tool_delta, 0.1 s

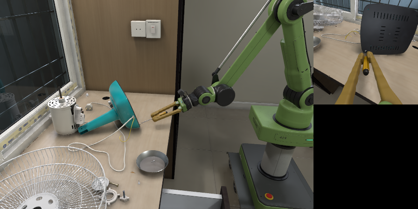R -11 550 926, -91 36 -18, -31 -34 89, 8. Camera 606, 0 46 89, 100 0 0

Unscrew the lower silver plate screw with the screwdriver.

R499499500500500498492
